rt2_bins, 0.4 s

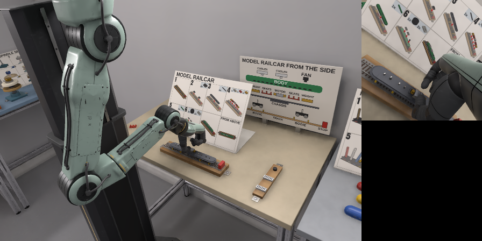R 86 300 55, 0 3 -100, -1 100 3, 7, tips 22 37 129, 24 75 131, 8 52 89, -13 48 80. Base. Camera 684 -371 723, -60 62 -51, 76 64 -12

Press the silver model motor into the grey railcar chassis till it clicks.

0 128 129 126 128 128 128 253 128 128 128 129 125 128 128 128 128 128 128 128 128 128 128
